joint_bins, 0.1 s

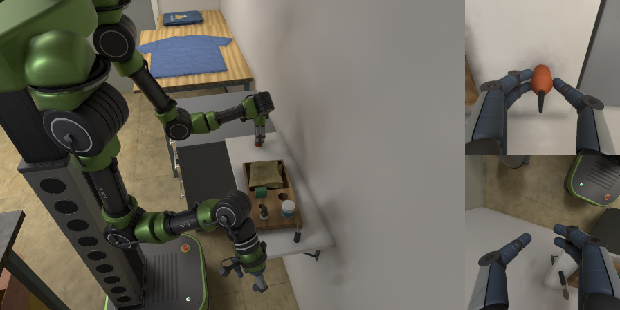R joints 21 -9 132 -26 -91 -145, 379 -389 122, 0 0 -100, -43 90 0, 35, tips 0 -27 145, 12 25 147, -12 25 147. L joints 0 16 89 -40 -99 -102, 566 295 45, 0 0 -100, 4 100 0, 30, tips 0 24 146, 12 -23 147, -12 -24 147. Torso joints 608. Base. Camera 290 -752 904, 11 74 -67, 99 -17 -2

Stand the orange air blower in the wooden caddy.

128 128 128 128 128 128 71 128 128 128 128 128 128 128 128 128 128 128 128 128 128 128 28 128 129 128 128 126 128 128 125 128 128 128 128 128
